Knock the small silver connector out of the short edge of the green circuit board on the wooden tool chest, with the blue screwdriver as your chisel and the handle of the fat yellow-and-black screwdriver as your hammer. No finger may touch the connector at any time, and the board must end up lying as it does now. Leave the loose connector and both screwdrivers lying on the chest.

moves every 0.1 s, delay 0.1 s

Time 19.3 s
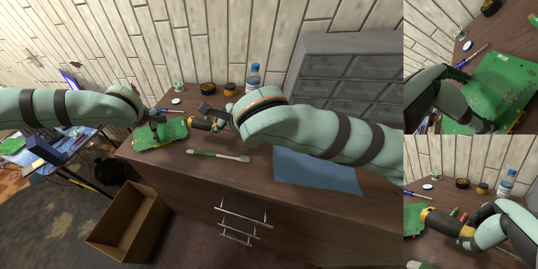C547 R500575324447582522538500592019t514522604i516553605m503554605e581559264 L451588340500600502507502400081t513507603i518411604m503411606e390519282

Lm500500499
Lt504500500
hold
Lm500499500
Rt500517495
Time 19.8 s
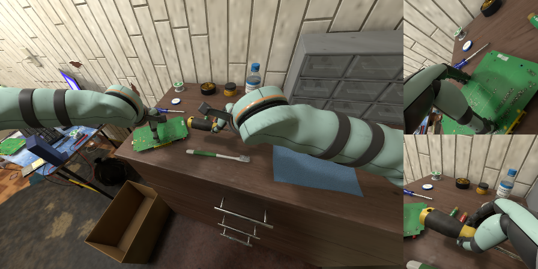C547 R500575324447582522538500592019t514522604i516553605m504554605e581559264 L451588340500600501507501400081t513507602i518411604m504411605e390519282

hold
hold
hold
Lm499499501
hold
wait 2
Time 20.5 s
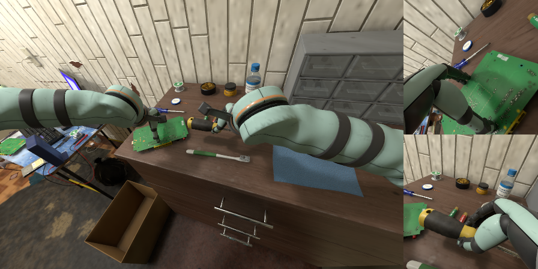C547 R500575324447582522538500592019t512522604i516553605m504554605e581559264 L451588340500600502507502400081t514507602i518411604m503411605e390519282

Lm500499500
hold
hold
hold
Lt502499501
hold
hold
Lt502499500
hold
hold
Lm500498499
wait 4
Lt501499500m500500501
hold
Lm500501501
hold
